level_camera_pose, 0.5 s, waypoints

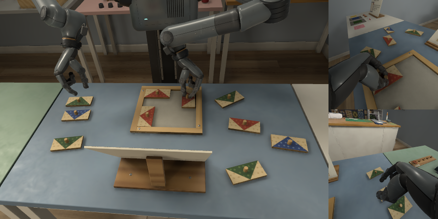R -331 489 634, 36 88 -30, -76 10 -64, 15, tips 17 24 124, 25 68 125, 6 44 74, -13 40 66. L 51 590 690, -24 89 -39, -96 -15 24, 0, tips 16 -33 124, 24 -56 125, 6 -44 68, -13 -41 61. Camera 620, -5 69 72, 100 7 0
R417622409536588470424510436015t500500500i500500500m500500500r500500500 L513647423476589461404485524000t500500500i500500500m500500500r500500500

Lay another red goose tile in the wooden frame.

Ri500501500m500500499 L514648423476589461404485524000t501495499i500505498m500500501
